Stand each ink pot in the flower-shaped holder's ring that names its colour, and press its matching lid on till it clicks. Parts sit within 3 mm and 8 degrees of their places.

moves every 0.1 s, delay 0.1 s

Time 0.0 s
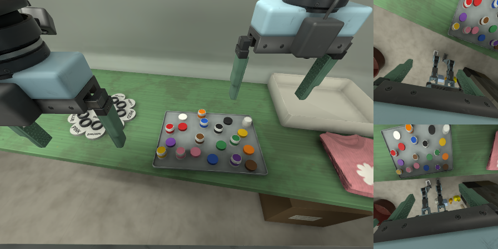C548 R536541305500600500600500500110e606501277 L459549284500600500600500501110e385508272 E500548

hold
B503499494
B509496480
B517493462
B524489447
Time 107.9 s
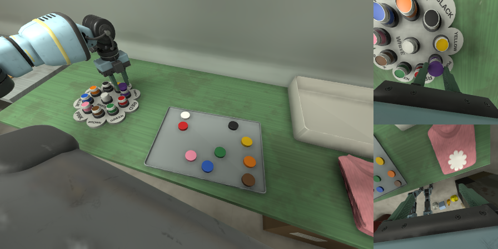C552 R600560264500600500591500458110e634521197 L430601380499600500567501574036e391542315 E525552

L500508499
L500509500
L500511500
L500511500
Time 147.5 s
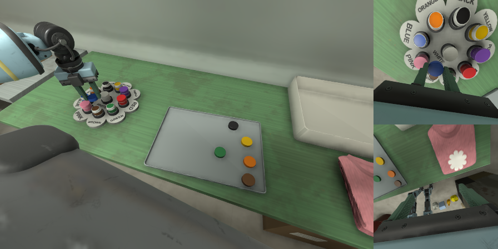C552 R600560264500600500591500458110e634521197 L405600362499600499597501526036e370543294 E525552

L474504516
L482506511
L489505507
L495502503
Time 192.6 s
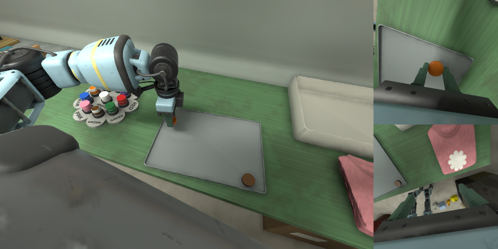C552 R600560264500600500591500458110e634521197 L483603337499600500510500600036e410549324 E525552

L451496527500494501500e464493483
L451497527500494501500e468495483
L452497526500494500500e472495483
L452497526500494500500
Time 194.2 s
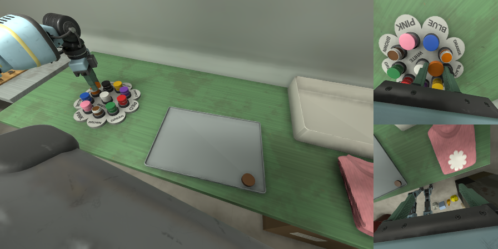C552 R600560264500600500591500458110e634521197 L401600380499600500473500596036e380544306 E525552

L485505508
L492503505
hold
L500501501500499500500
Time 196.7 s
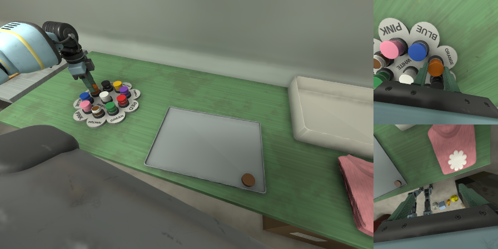C552 R600560264500600500591500458110e634521197 L395606383499600499469500595036e382546308 E525552

hold
L500499500
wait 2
L500502500
L500504500
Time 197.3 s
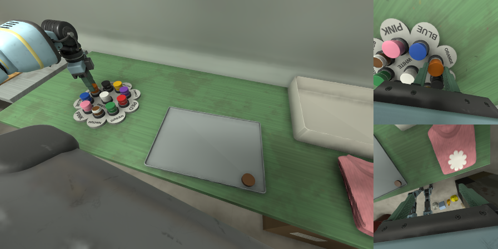C552 R600560264500600500591500458110e634521197 L395605383499600499469500595036e382546308 E525552

L500505500
L500503500500500500511
hold
hold
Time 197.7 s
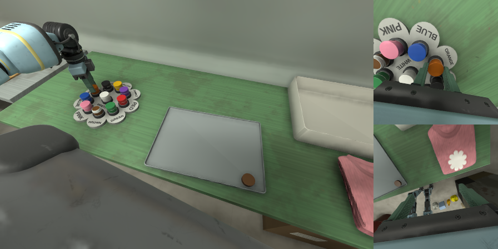C552 R600560264500600500591500458110e634521197 L395606383499600499469500595042e382546308 E525552

hold
hold
L500495499
L501489498
L508484495500501500500
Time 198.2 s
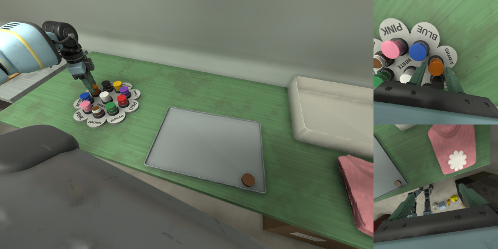C552 R600560264500600500591500458110e634521197 L395605383499600499469500595047e382546308 E525552

L517483490500503500500
L529489482500507500500
L538498475500511500500
L544502471500514500500
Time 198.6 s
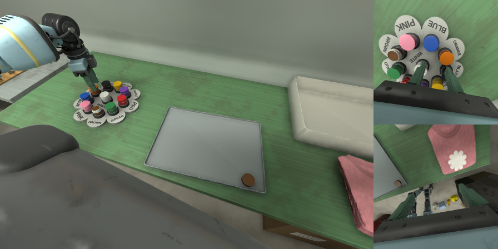C552 R600560264500600500591500458110e634521197 L405600377499600500476500597047e380544306 E525552

L546503469500516500500
L547503469499518500500e499498499
L548503469499518500500e504498504
L548502469499518500500
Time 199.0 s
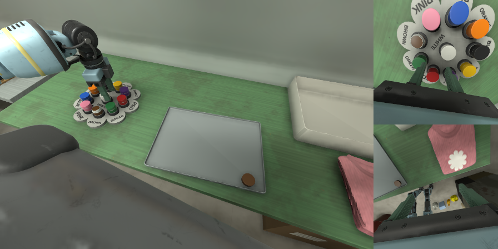C552 R600560264500600500591500458110e634521197 L425601364498600500501500600047e378544304 E525552

L548503469500518500500
L548503469500518499500
L548502469499517499500
L547502470499517500500e518502516
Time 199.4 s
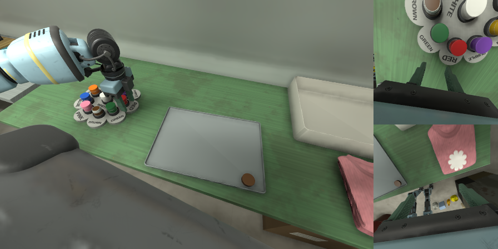C552 R600561264500600500591500458110e634521197 L445602351499600500527500596047e382545307 E525552

L547503470500518500500e522500518
L547502469500518500500
L547502469499517500500
L547503470499517500500
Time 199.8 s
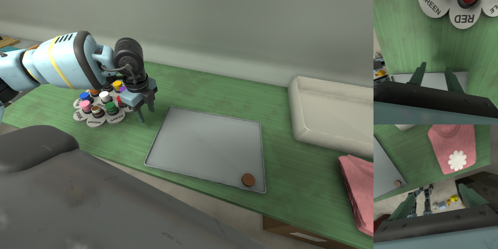C552 R600560264500600500591500458110e634521197 L466602338499600500551500586047e391546315 E525552

L548503470500518499500
L548503469500518499500
L547502468500518500500
L547502469500517500500e548501515
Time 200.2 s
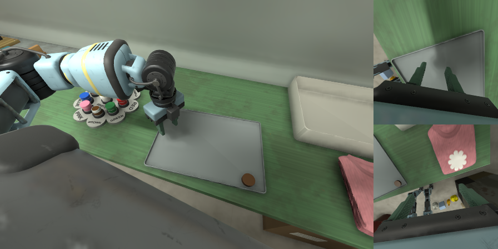C552 R600560264500600500591500458110e634521197 L487604325499600500572500569047e408549323 E525552

L547502470500517500500
L548502470500518500500
L548503469499518499500
L548503469499517499500
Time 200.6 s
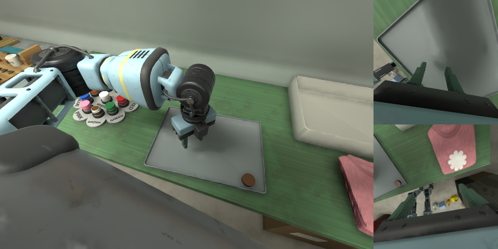C552 R600560264500600500591500458110e634521197 L507604312499600501588501548047e430550329 E525552

L547502469500517500500
L547502469500518500500
L547502469500518499500
L543504472500517499500
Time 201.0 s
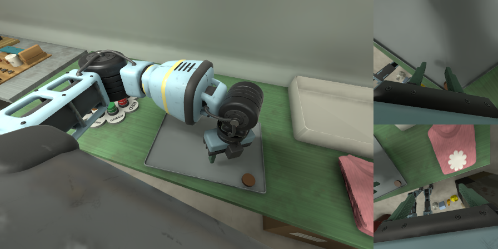C552 R600560264500600500591500458110e634521197 L527605299499600500597501524047e454551328 E525552

L539505474500517500500
L531507480500515500500
L523508485500512499500
L515507491500508499500
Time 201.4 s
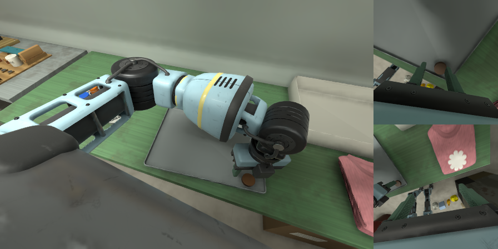C552 R600560264500600500591500458110e634521197 L543608289499600501600501501047e472552322 E525552

L508504496500505499500
L503502498
hold
hold
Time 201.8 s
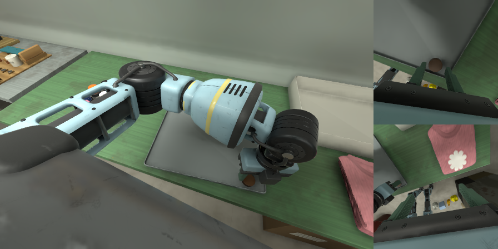C552 R600560264500600500591500458110e634521197 L546609287500600501600500494047e476553319 E525552

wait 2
L500504500
L500508500500500501500
L499510500
L500510500
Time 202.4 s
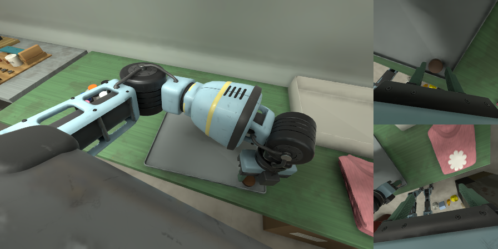C552 R600560264500600500591500458110e634521197 L546611287500600501600500494047e476554319 E525552

L500508500
L500505500
hold
hold
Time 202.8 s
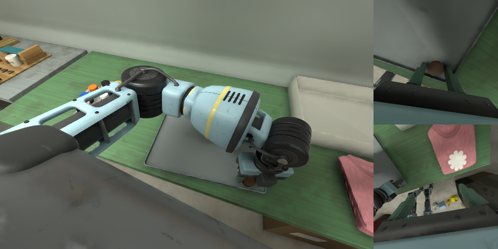C552 R600560264500600500591500458110e634521197 L546614287499600501600501494047e476556319 E525552

L500500500500500500483
hold
hold
hold
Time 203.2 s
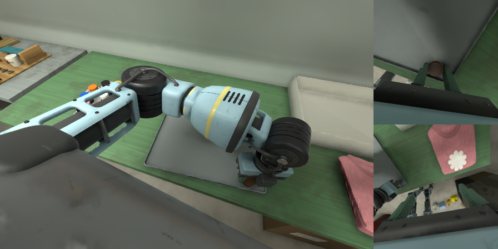C552 R600560264500600500591500458110e634521197 L546615287499600501600501494036e476556319 E525552

L500499500
L500494500500500500493
L498489501
L491484504500499500504
L483482509
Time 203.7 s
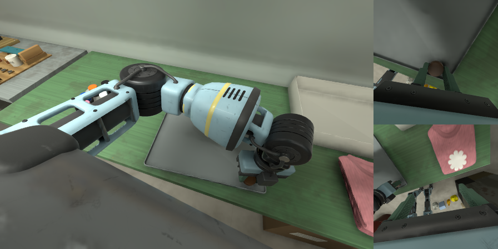C552 R600560264500600500591500458110e634521197 L545611288499600501600501494036e476555319 E525552

L471487515500496500500
L460493520500493500500
L453496523500491500500
L451497524500490500500e447495513
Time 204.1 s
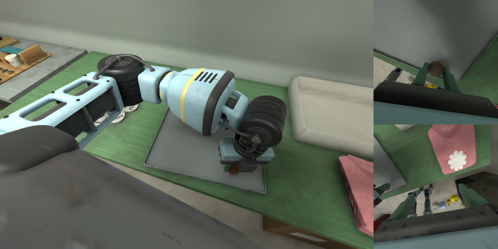C552 R600560264500600500591500458110e634521197 L534607293500600501600500500036e464552325 E525552

L450497524500489501500e445494510
L450497524500489501500e444495506
L451498524499489501500e443497502
L451497524500489500500
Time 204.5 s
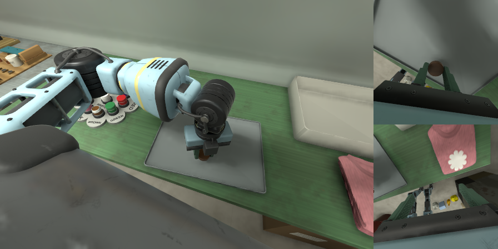C552 R600560264500600500591500458110e634521197 L510605304500600501598500518036e441550329 E525552

L450497524500489500500
L450497524500489501500
L451497524500489501500
L451497524500488500500
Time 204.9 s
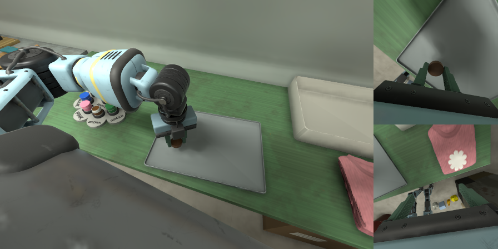C552 R600560264500600500591500458110e634521197 L491604313500600500595500532036e416549326 E525552

L450497524500489500500e449491477
L450496524500489501500
L451496524500489501500
L451497524500489500500
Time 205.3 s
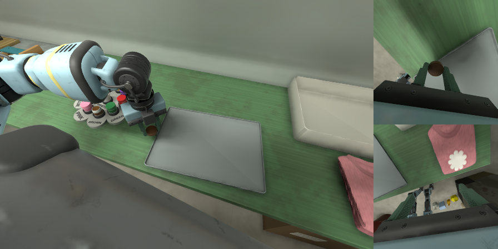C552 R600560264500600500591500458110e634521197 L467603324499600500587501549036e394546317 E525552

L451497525500489500500
L450497524500489500500
L451497524500489501500
L451496524500489501500
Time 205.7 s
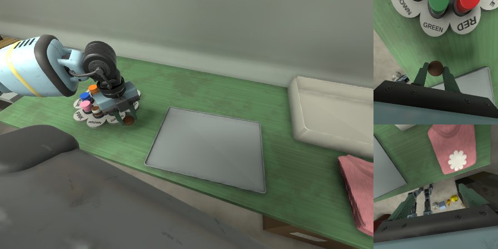C552 R600560264500600500591500458110e634521197 L449602333500600500579500561036e378544304 E525552

L451496524500489500500
L451497524500489500500
L454498523501489500500
L460500520501489501500
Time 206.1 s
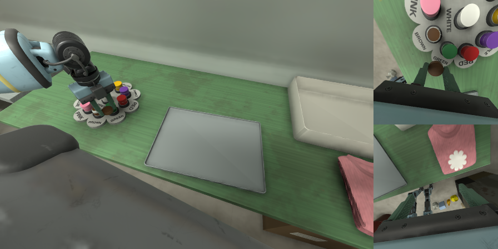C552 R600560264500600500591500458110e634521197 L425600345500600499567501574036e370542294 E525552

L467503516500490501500
L475505512500492500500
L485504508500495500500
L492503504500497500500
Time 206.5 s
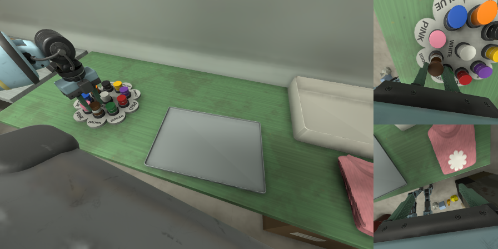C552 R600560264500600500591500458110e634521197 L413601350499600499557501582036e367542289 E525552

L497502502
hold
hold
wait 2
L501502500
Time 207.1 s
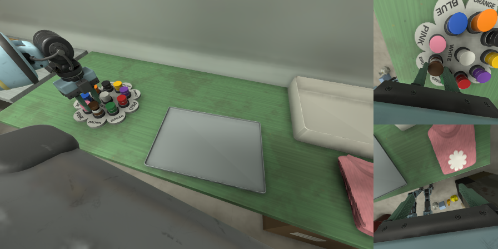C552 R600560264500600500591500458110e634521197 L410602352499600499555501584036e367542289 E525552

L501505500
L500508500
L500509500
L500510500
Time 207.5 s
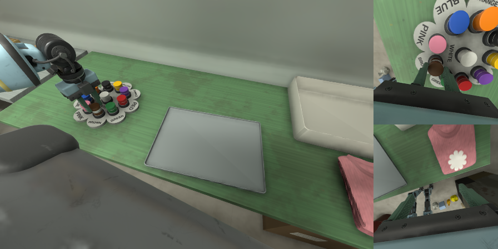C552 R600560264500600500591500458110e634521197 L411604352499600499555501584036e367542289 E525552

L500511500
L500511500
L500515500500500501500
L500518500
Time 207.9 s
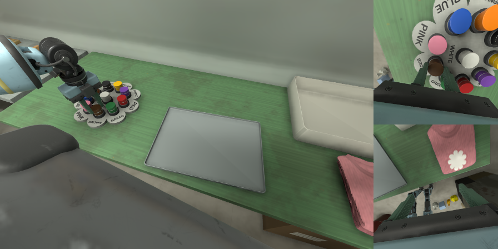C552 R600561265500600500591500458110e634521198 L410606352499600500555500584036e367542290 E525552

L500519500
L500520500
L500519500
L500514500
L500508500
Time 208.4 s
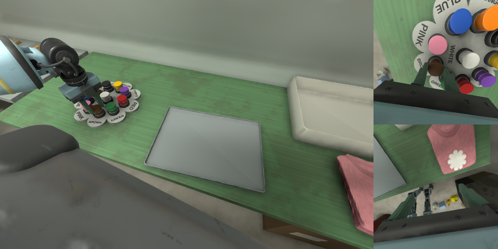C552 R600561265500600500591500458110e634521198 L410606352498600500555500584036e367543291 E525552

L500502500
L500497500
L500495500
L500495500
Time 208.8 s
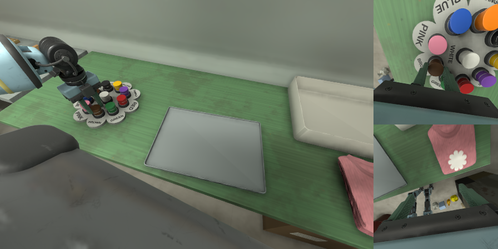C552 R600560264500600500591500458110e634521197 L411606351498600500555501584036e367542289 E525552

hold
hold
hold
L500502500
L500504500
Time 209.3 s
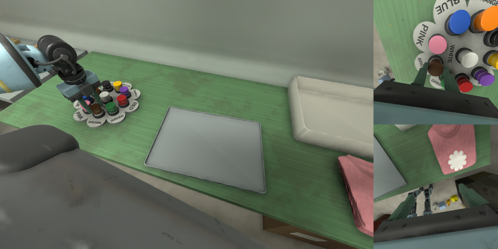C552 R600560264500600500591500458110e634521197 L411605352499600500555501584036e367542289 E525552

L500504500
L500503500500500500511
hold
hold
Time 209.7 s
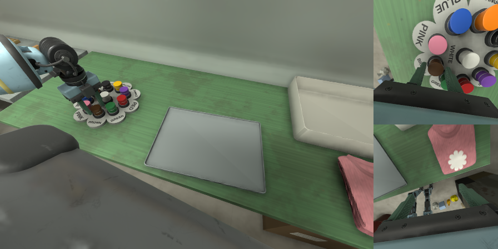C552 R600560264500600500591500458110e634521197 L411606352499600500555501584047e367542290 E525552

hold
L500499500
L500495500
L500489501
L501480503
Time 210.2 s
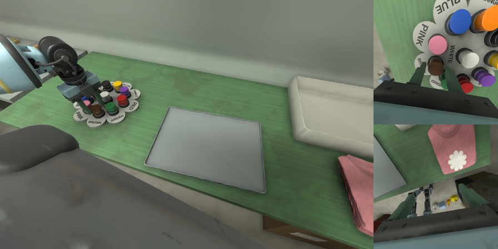C552 R600560264500600500591500458110e634521197 L411605352498600500555501584047e367542290 E525552

L501473507
L501468514
L502464522500500500518
L502464524e513495520
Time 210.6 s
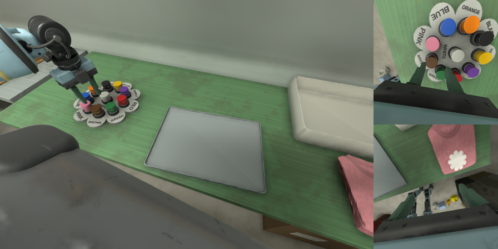C552 R600560264500600500591500458110e634521197 L411593356499600500555501584047e368542292 E525552

L502466524500500500534e515493521
L501472520
L501479515500500500523
L501486509
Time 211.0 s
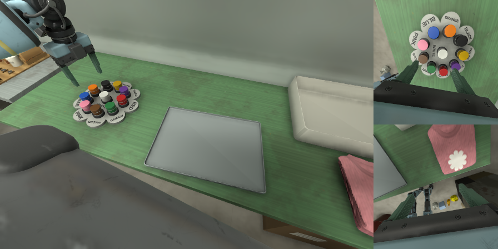C552 R600560264500600500591500458110e634521197 L411579365499600500555501584089e374539300 E525552

L501493505
L500497503
L500499501
hold
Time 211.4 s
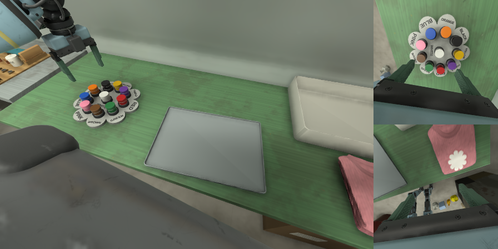C552 R600560264500600500591500458110e634521197 L412576368499600500555501584100e376538302 E525552

hold
hold
hold
hold
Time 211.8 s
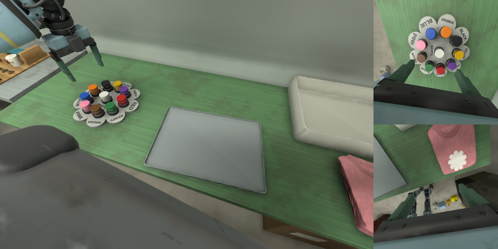C552 R600560264500600500591500458110e634521197 L412576368499600500555501584100e376538302 E525552

hold
hold
hold
hold
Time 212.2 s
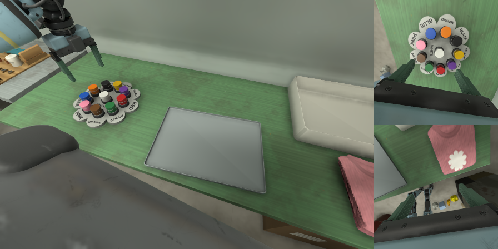C552 R600560264500600500591500458110e634521197 L412576368499600500555501584100e376538302 E525552

done
